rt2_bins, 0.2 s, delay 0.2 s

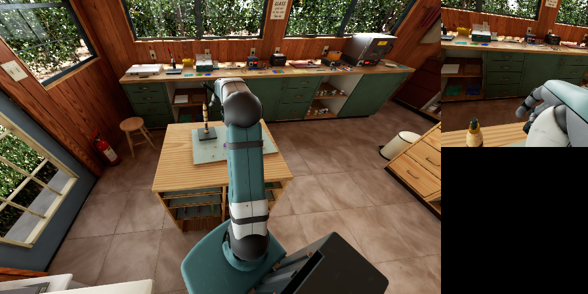R 709 -288 276, 47 25 -85, 47 -88 0, 39, tips 14 9 115, 15 83 116, 6 43 74. Base. Camera 7 127 723, 58 -39 -71, -56 -83 0

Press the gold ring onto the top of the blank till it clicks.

0 123 125 132 126 128 127 152 128 128 128 128 128 128 128 128 128 128 128 128
